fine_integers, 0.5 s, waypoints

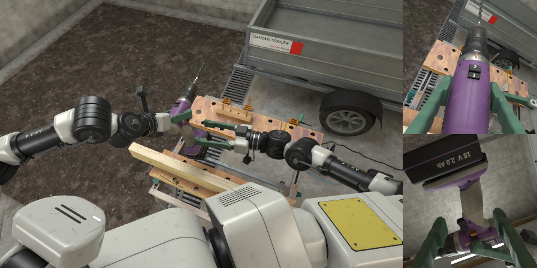R 494 -325 259, 61 78 -13, -76 63 17, 75. L 555 -262 321, 47 -64 -61, -60 -74 31, 55. Camera 52 -193 948, 53 -15 -83, -35 -94 -6
49377,-32515,25922,-6293,16459,7958,7476,55465,-26154,32130,23291,-6361,9323,5472

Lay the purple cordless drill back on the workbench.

49285,-32480,25992,-6306,16453,7946,7476,55463,-25886,32529,23169,-6276,9340,4488
